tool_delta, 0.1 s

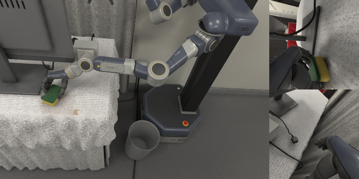R -127 532 1015, 0 100 0, -100 0 -1, 96, tips 15 -12 123, 21 106 124, 4 106 125, -13 107 122, -28 104 102. L -308 765 578, -33 78 -53, 89 7 -44, 45, tips 15 -11 125, 21 -71 125, 4 -71 126, -13 -67 122, -28 -67 109. Camera 1617, 7 77 63, 100 -10 0

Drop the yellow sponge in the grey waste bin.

R500500500500500500500 L492493507502500502485t500492500i500502500m500501500r500502499l500500500
